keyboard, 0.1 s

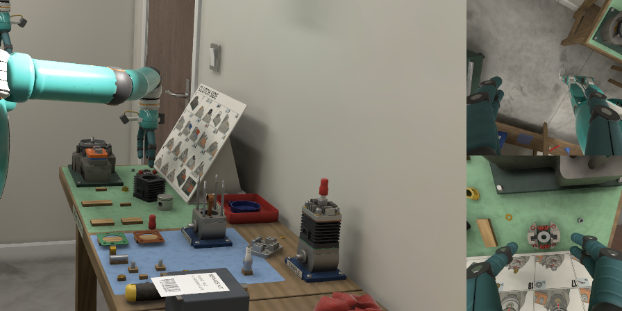R -223 482 2003, 1 100 2, -32 -1 95, 84, tips 0 -52 146, 12 50 147, -12 50 146. L -701 241 2163, 0 100 0, 63 0 -77, 126, tips 0 75 145, 12 -74 147, -12 -74 147. Base. Camera 544, 1 22 97, 100 -6 0

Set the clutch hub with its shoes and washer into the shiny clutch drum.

R> f4 x1 thumb 0 1 0 middle 0 -1 0
